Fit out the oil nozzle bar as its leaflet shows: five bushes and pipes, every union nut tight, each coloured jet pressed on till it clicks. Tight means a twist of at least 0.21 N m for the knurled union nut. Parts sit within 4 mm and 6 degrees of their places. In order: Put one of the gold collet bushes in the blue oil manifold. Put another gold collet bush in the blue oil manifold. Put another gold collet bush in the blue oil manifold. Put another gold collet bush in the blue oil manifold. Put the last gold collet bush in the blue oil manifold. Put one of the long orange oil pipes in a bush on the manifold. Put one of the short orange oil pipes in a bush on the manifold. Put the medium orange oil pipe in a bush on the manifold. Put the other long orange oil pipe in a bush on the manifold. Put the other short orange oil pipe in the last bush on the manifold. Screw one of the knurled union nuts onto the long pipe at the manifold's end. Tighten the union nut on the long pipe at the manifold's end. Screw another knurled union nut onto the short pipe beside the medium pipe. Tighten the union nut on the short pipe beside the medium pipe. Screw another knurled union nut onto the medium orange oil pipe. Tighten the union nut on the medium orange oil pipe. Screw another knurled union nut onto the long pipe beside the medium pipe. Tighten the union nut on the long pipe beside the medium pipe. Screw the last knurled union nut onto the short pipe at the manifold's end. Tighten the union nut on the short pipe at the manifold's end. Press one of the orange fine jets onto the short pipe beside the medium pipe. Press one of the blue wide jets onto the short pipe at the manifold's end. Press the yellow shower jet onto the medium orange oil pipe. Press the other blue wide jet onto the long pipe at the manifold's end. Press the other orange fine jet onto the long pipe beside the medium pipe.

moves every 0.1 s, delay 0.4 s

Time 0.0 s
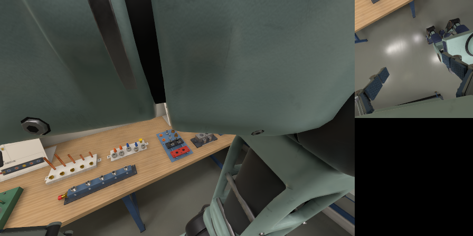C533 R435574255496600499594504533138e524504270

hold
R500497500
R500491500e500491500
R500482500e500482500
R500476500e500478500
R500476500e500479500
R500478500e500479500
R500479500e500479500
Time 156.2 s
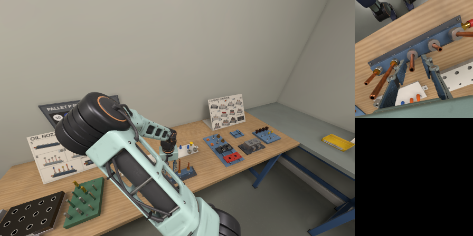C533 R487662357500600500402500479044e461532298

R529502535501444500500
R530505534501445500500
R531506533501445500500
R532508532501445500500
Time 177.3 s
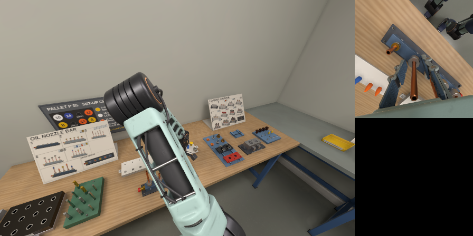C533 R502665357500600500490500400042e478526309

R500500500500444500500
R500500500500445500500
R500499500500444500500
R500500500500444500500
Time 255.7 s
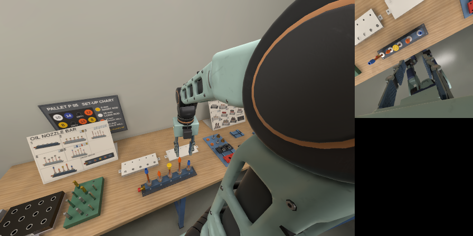C533 R507610346500600501599500514050e524504267

done
